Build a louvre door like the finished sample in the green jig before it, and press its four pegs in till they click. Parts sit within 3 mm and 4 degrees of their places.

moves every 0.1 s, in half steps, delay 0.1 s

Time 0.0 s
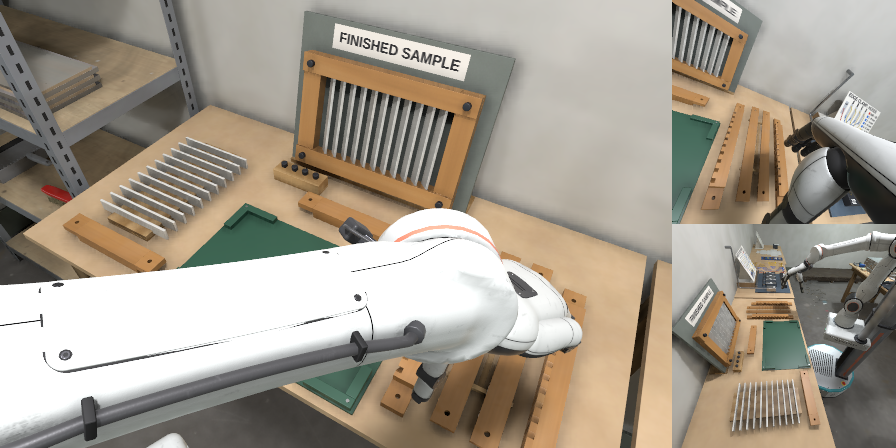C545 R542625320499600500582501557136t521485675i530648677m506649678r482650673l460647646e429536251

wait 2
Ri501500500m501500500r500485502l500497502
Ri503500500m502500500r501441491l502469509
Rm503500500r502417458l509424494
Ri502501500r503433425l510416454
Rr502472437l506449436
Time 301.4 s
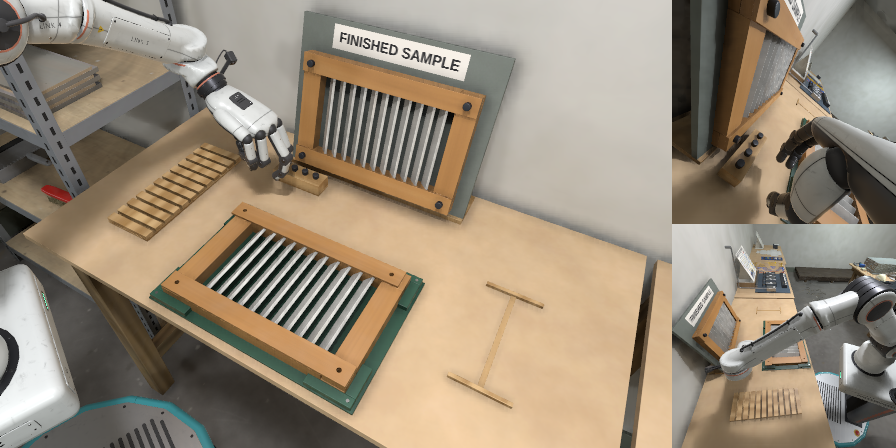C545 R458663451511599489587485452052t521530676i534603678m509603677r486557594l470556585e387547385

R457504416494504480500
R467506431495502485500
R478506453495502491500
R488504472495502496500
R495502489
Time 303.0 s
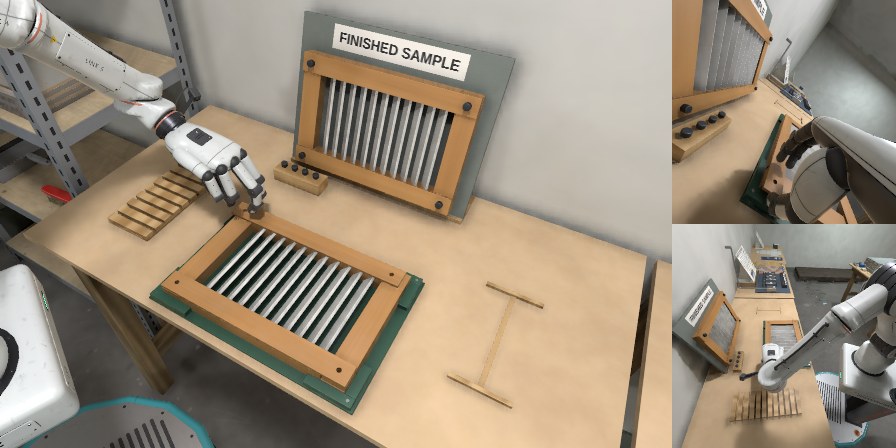C545 R449668432524596485583471451052t521530676i534603678m509603678r486557594l470556585e382543382

R503510496
R504504495
R506500495
R505498493
R507498492
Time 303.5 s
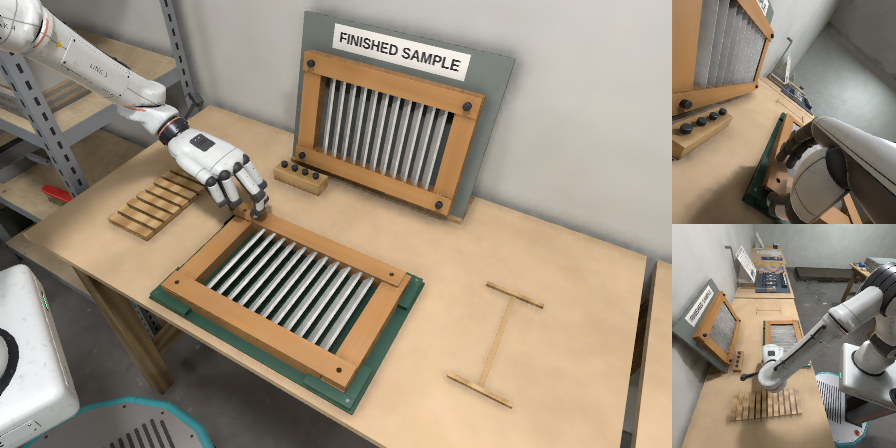C545 R450670431524596485583472452052t521530676i534603678m509603678r486557594l470556585e383543383

R507498492
R508498494
R506498495t501500500
hold
hold
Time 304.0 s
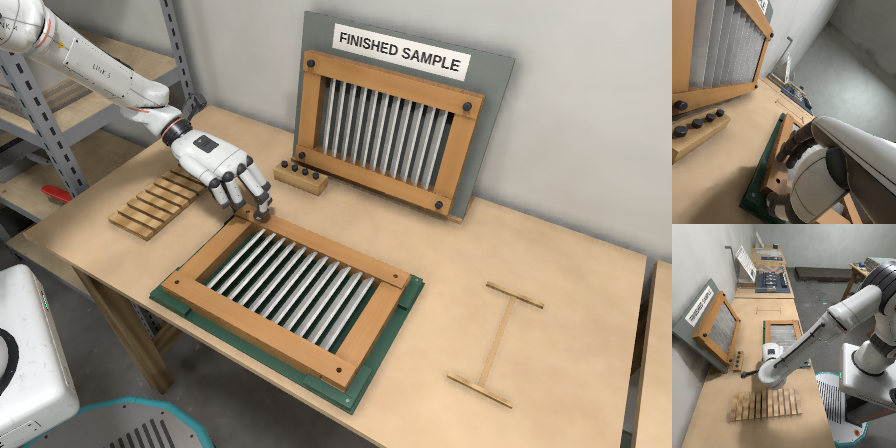C545 R452670430524596485583472452053t521529676i534603678m509603678r486557594l470556585e383543382

R499496498
R497492499
R496488500
R497484499
R499484498
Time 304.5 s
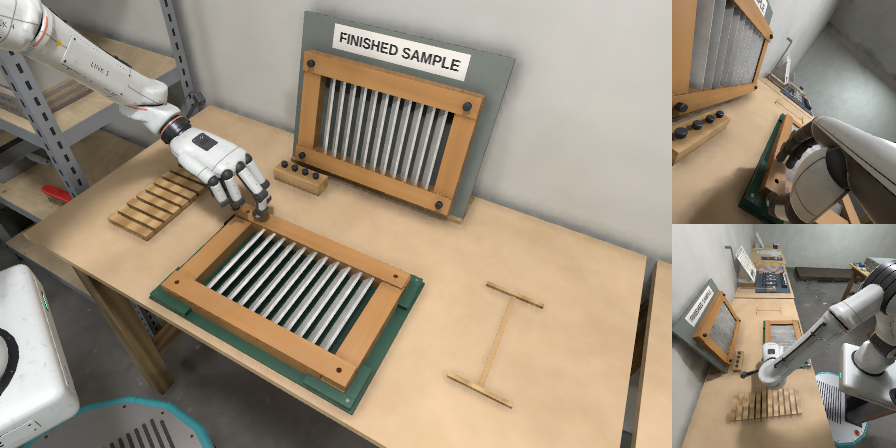C545 R452668430524596485583472452053t522529676i534603678m509603678r486557594l470556585e383542381

hold
hold
hold
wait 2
R499492498t500505500i500494500m500495500
R500488500t500511500i500489500m500490500
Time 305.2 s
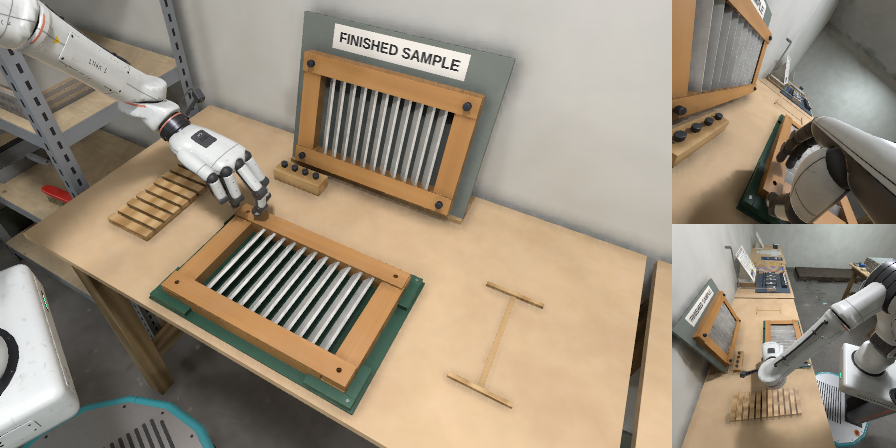C545 R452666431524596485583472452050t522531676i534602678m509602678r486557594l470556585e383542381

R505482511501500502500t500511500i500488500m500489500
R514482527501500506500t500510500i500488500m500489500
R522484547501498511500t500509500i500495500m500491500
R529486566503498514500t500502500i500495500m500496500
R535490581505498518500t500503500m500497500
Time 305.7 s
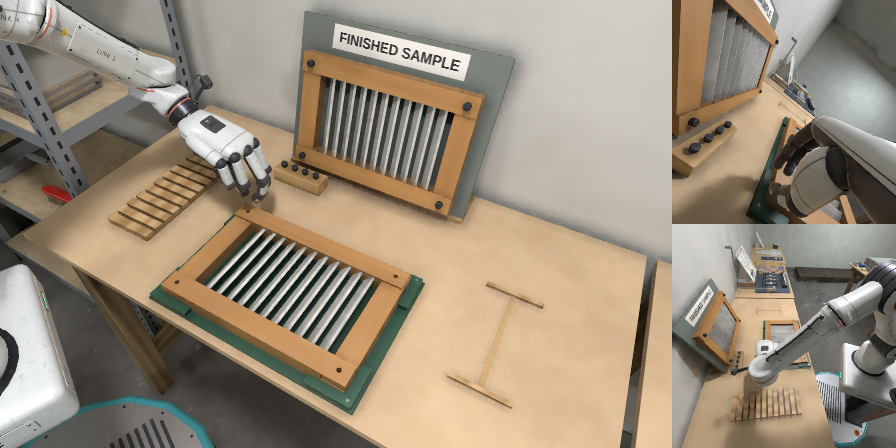C545 R456663441517597486585478452019t522546676i534587678m509586678r486557594l470556585e385545383

R537494586506498520500t499500500i500498500m500499500
R539496590506498520500t500507498i499497499m500496499r500500498l501500498
R539496590505498518500t499500500i500499500m501500500r501500500l501500500
R536496580505498515500t500504499i499497499m500498499r500500499l500500499
R530496568507498514500t500498501i500501500m500501501r500500501l500500501
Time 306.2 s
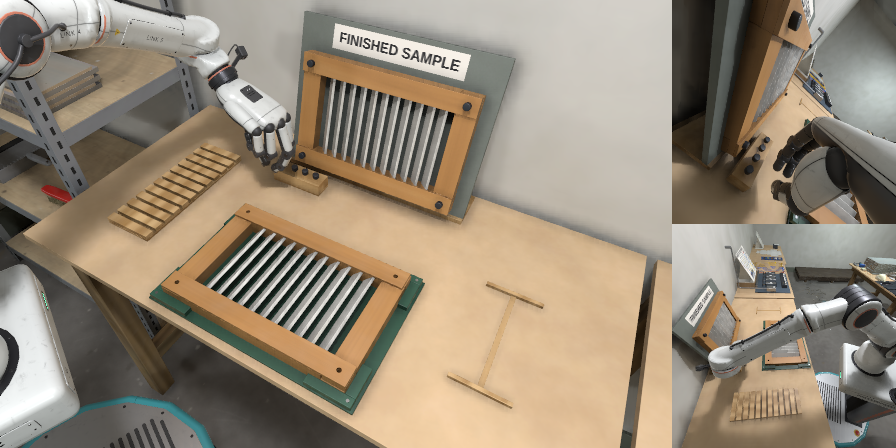C545 R465662465500599488588494452014t521548676i533583678m509584677r486557593l470555584e394563395

R522496547505498511500t500501500i500500499m500499500
R515498529504498507500t501504499i500499499m500498499r500501497l500500498
R507498514t500500501i500501501m500501501r500500501l501500500
Rm500502501r500500501l500500501
hold
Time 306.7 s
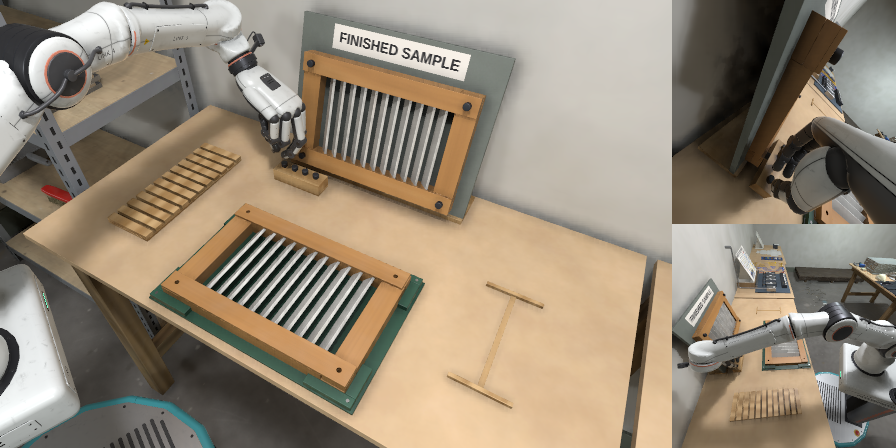C545 R468662473494599490588501453014t521549677i533584678m509584678r486557593l470555584e398573399

hold
hold
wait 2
R498502496502502499500
R500508496502504499500
R500514496500504500500
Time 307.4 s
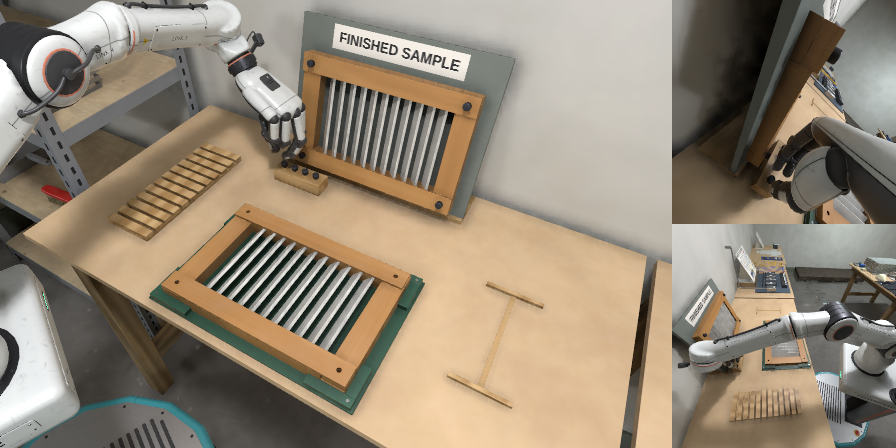C545 R468663473494599491588501452015t521548677i533584678m509585678r486557594l469555585e398573398

R500516496500506500500
R500516496
R500514496
R498514496
R499512498
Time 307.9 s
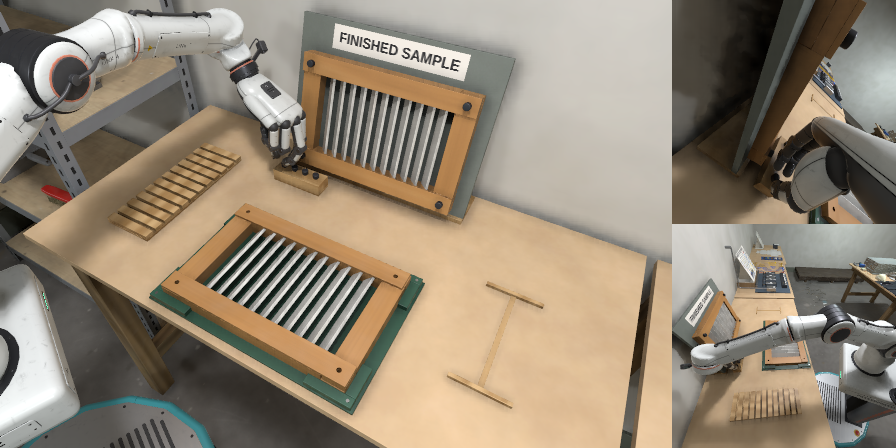C545 R468668472494599491586501449015t521548677i533584678m509585678r486557594l469555585e399575399

R499508498
R501504497
hold
hold
R499498498
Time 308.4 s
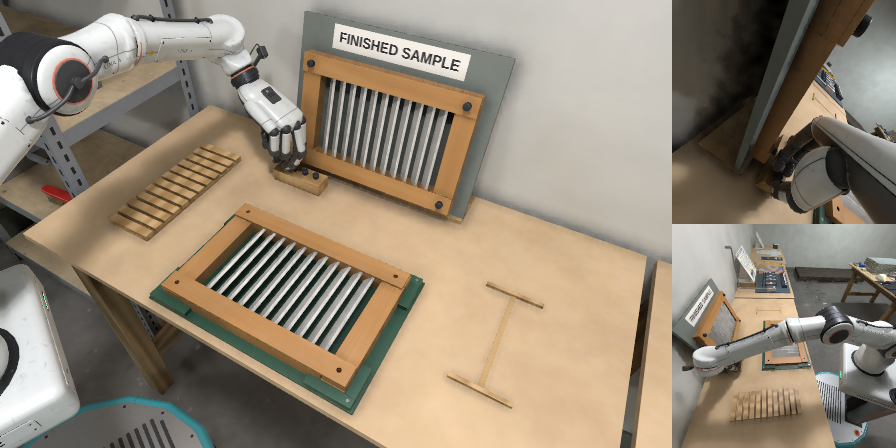C545 R468670473494599491586501449015t521548677i533584678m509585678r486557594l469555585e399576400

hold
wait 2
Rt500502500i500499500m500499500
Rt500507500i500494500m500495500
Rm500495500
Rt500506500i500494500m500495500
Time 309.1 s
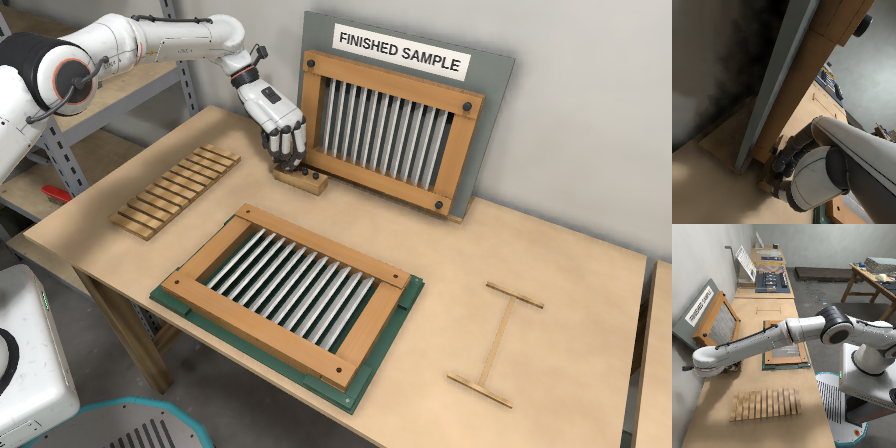C545 R468670473494599491586501449008t521552677i534581679m509582678r486557594l469555585e399576400

Rt501505498i500497499m500498499
Rt501512495i499495497m500495497r500500497l501500497
Rt502518493i498492496m499492495r500500496l501501496
R498496496t502519494r500500496
R498490496t502517494r500500496l501501496
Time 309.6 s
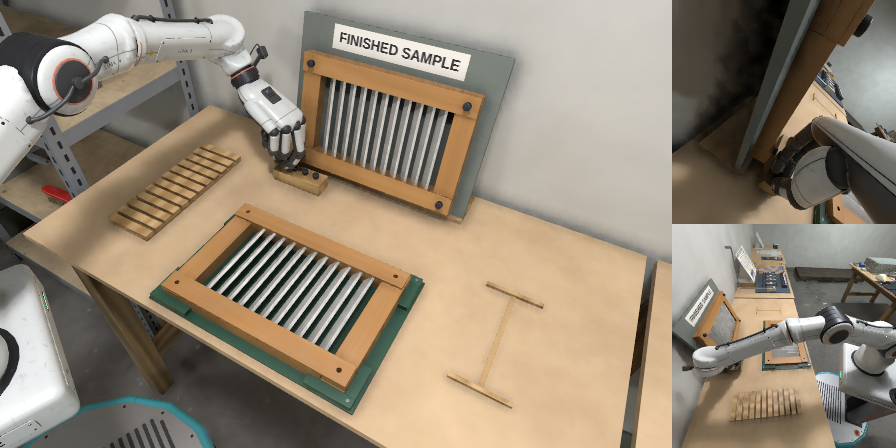C545 R468670473494599491586501449004t521554676i534579678m509581677r486557590l470556581e399576400

R501480497r500500496
R501468497i498491497r500501496l501501497
R498458492r500501496l500501497
R494448483
R486454464499500498500r499501496l500501497
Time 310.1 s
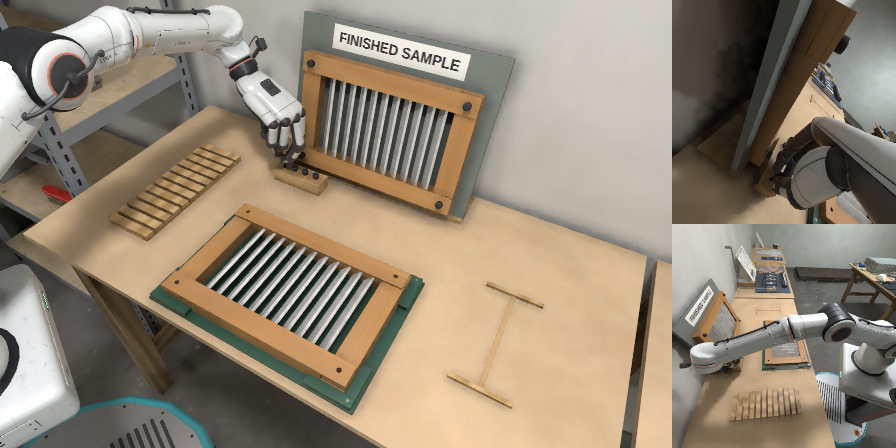C545 R468662472494599491586501449004t521555676i534579678m508581677r486558584l470558576e398571398

R477464442
R468480424497500499500r499501497l500501497
R464490411496500497500
R459498402496500497500r500502498
R456500397496500497500
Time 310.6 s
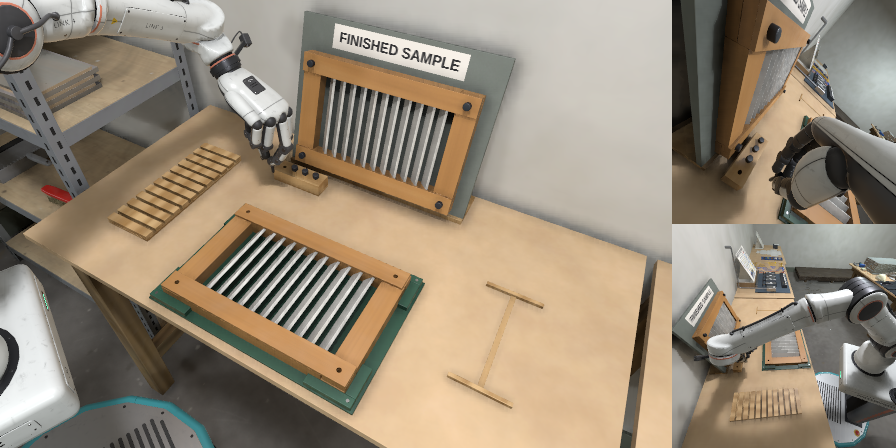C545 R460656454496599490586498450004t521555676i534579678m508581677r486559580l469559572e391548384

R460500399496502497500
R464502413496502497500
R473504433
R485506461496500500500
R492504479
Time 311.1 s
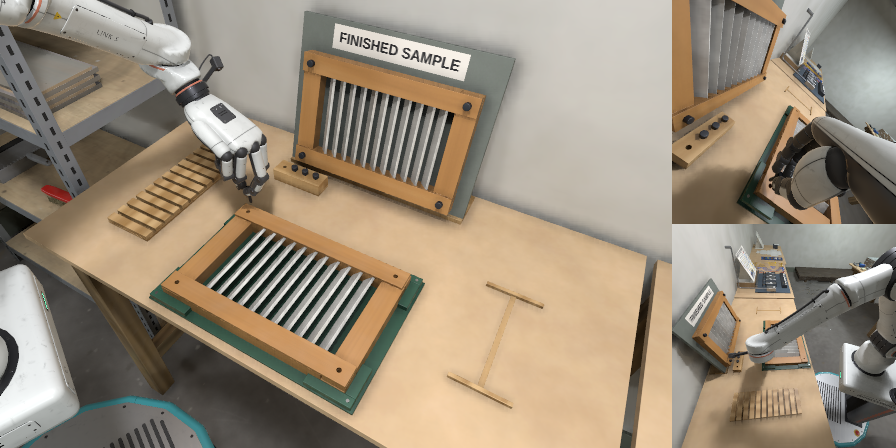C545 R451657432499599490586496449004t521555676i534579678m508581677r486560579l469559572e385536372

hold
hold
hold
hold
hold
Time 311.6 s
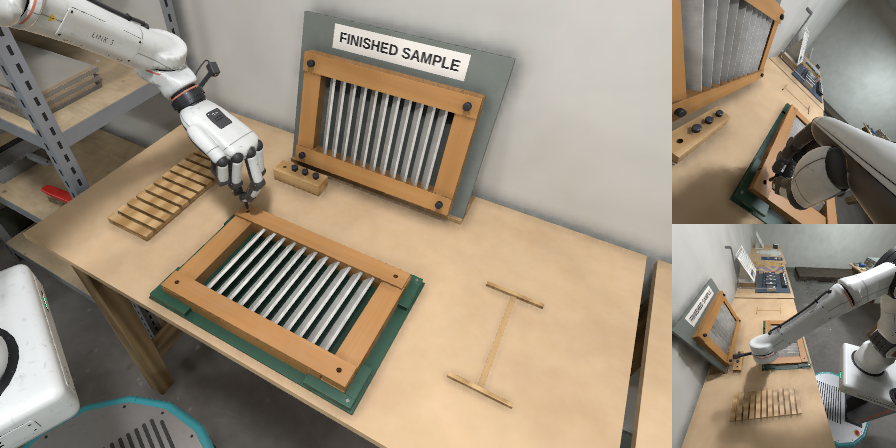C545 R451658431498599488586495450004t521555676i534579678m508581677r486560579l469559572e385536372

hold
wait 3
R503502496503500501500
R503504496506500504500
R502508495508500507500
R503508496509500509500
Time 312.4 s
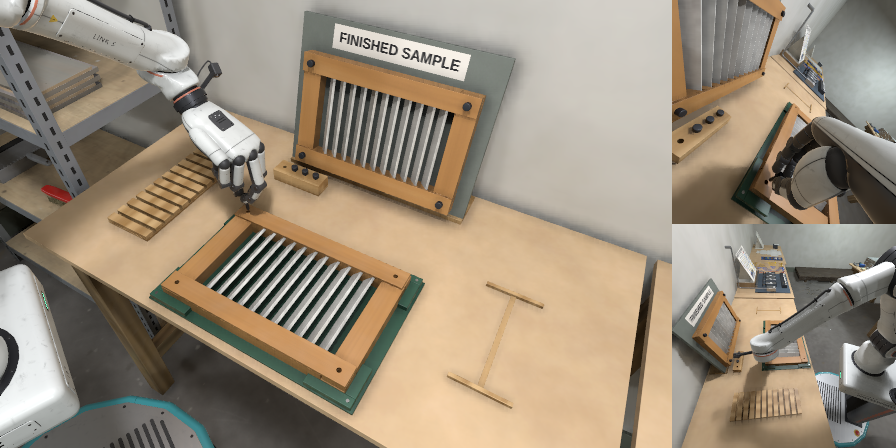C545 R451659431496600491586499449004t521555676i534579678m508581677r486560579l469559572e386536371

R503510496
R502508495504500503500
R498508496
R500506496
R500504496
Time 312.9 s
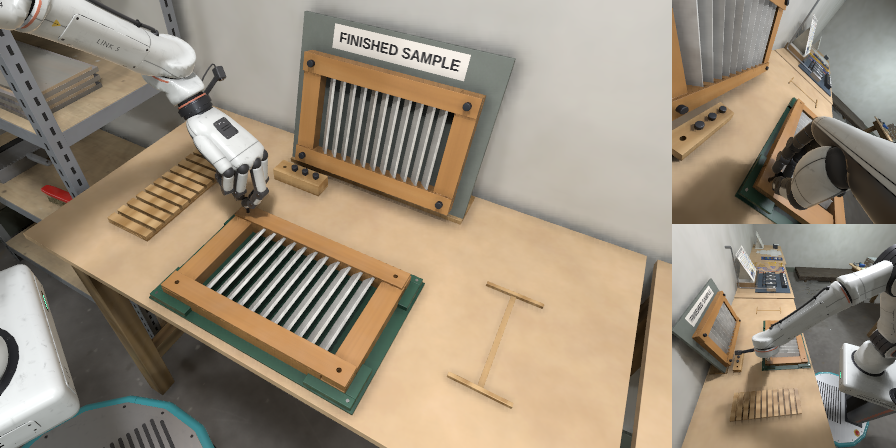C545 R451662431493600494586503449004t521555676i534579678m508581677r486560579l469559572e387536371

R502502495
hold
R500500496
hold
hold
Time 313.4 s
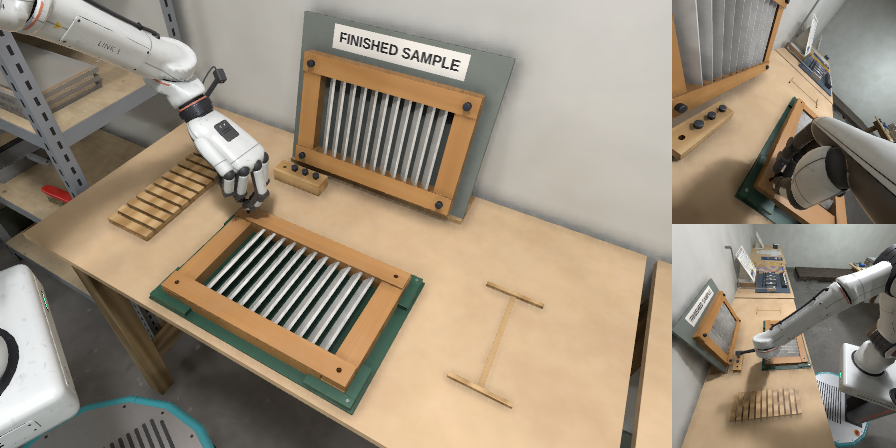C545 R452663430493600494586503449004t521555676i534579678m508581677r486560579l469559572e387536371

hold
R499502498
R499504498
R499506498
R500504496
R500502496
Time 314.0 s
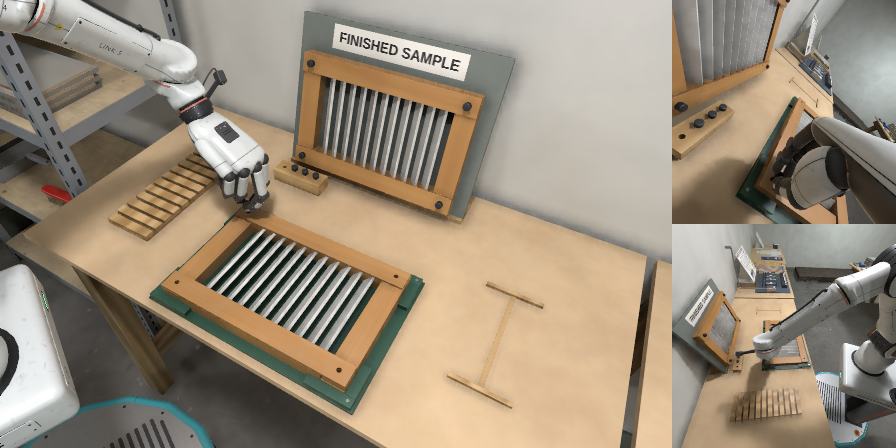C545 R452664430493600494586503449004t521555676i534579678m508581677r486560579l469559572e388536371

hold
hold
Rt501508498i499495499m500496499
Rt500499500i500499500m500499500
Ri500501500m500501500
Rt500499499i500502499m500502499
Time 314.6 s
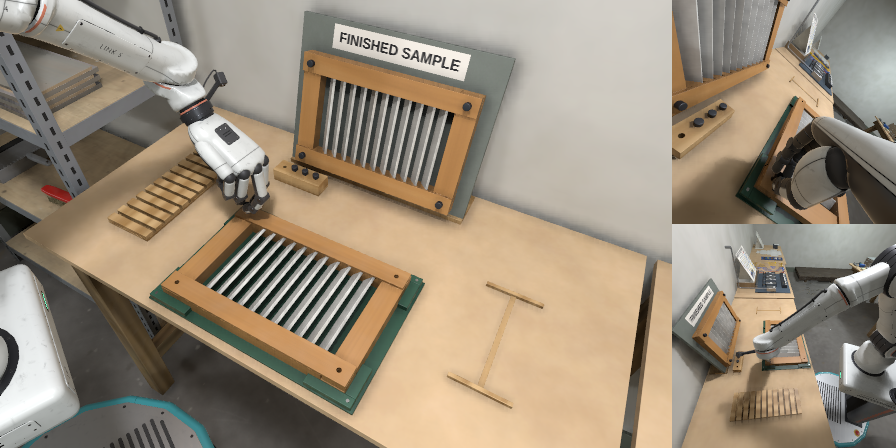C545 R452664430493600494586503449007t521552677i534579678m509581678r486560579l469559572e388536371

Rt500499500i500503500m500503500
Rt500498500i500503500m500503500
Rt500494500i500507500m500506500r500500504l501498504
Ri500505500m500504500r500498505l500498505
Rm500502500r500498510l501498508
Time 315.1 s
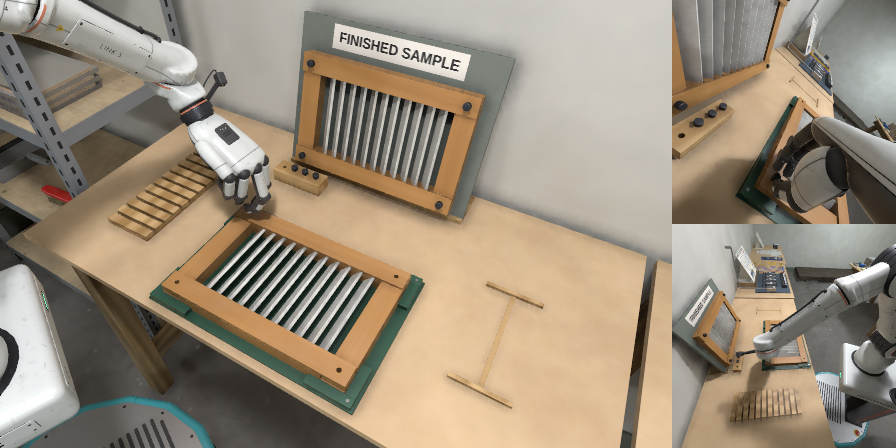C545 R452664430493600494586503449017t521548676i534586678m509587677r486560582l469558574e388536371

Rr500498507
Rr500500505l500500504
Rr500500503l500500502
Rr500500503l500500502
Rl501500502
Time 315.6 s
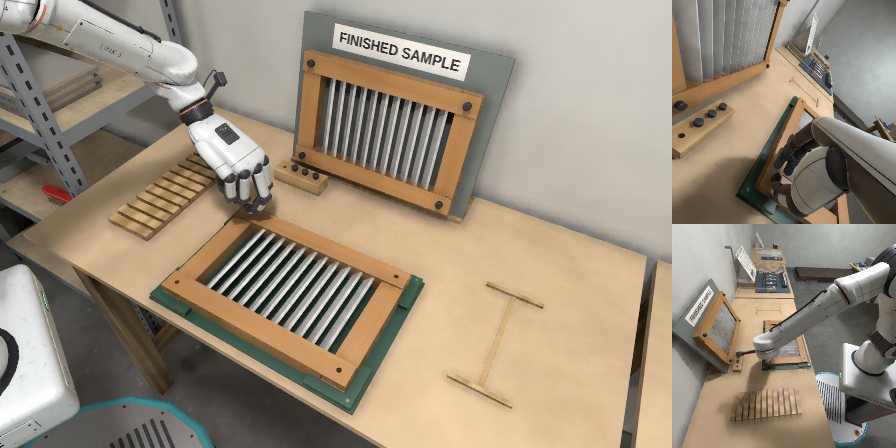C545 R452664430493600494586503449020t521546676i534588678m509588678r486558591l469556582e388536371

Rr500499502l501499502
R499494498
R499488498
R504486495
R513486491497500499500
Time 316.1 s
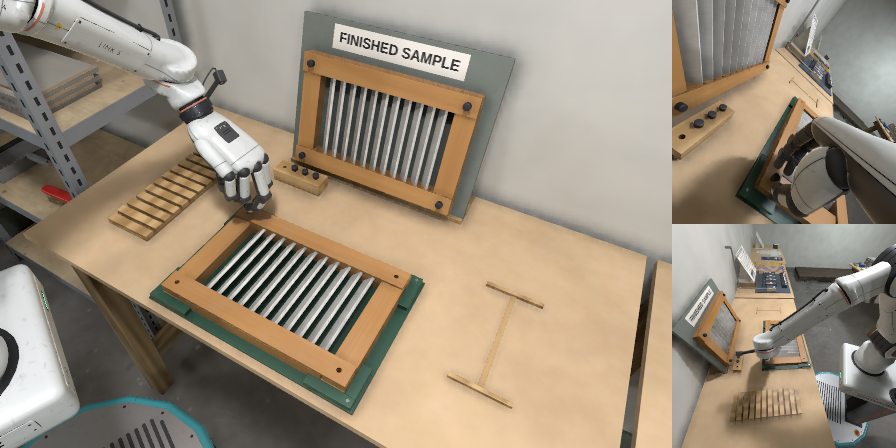C545 R452663430493600494586503450020t521546676i534588678m509588678r486557594l470555584e387536371

R520492487495500498500
R522498486
R516506487497500499500
R508508494
R503510496499500498500
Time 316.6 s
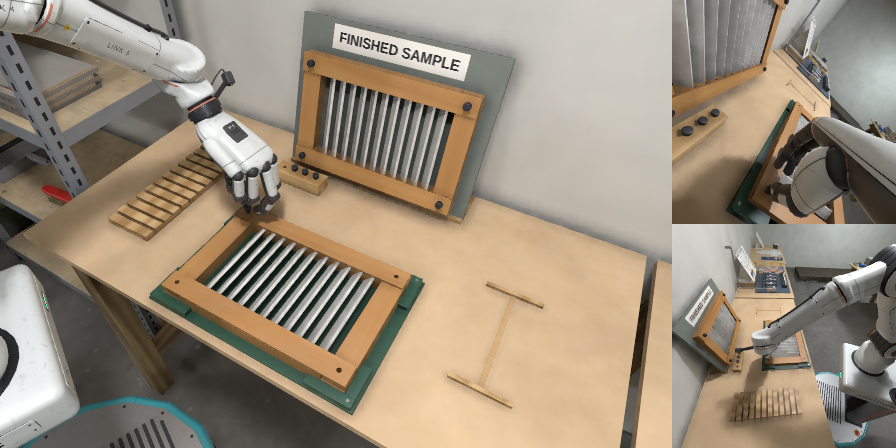C545 R456663428493599491586501449020t521546676i534588678m509588678r486557594l470555584e389537371

R501508497
R498508496t501499501
hold
hold
hold
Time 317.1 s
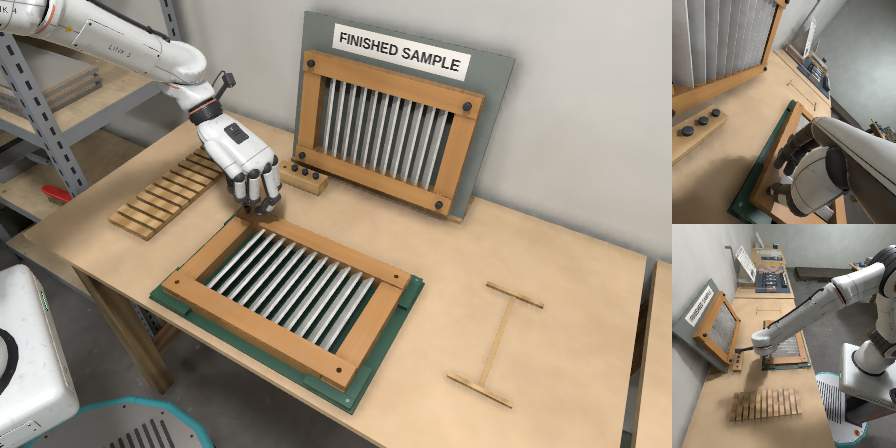C545 R457663428494599492586501449021t520546677i534588678m509588678r486557594l470555584e390537372

R497508495t502499500
R497512495
R500514496
R500516496t502499501
R498516496
R497514495
R497512495
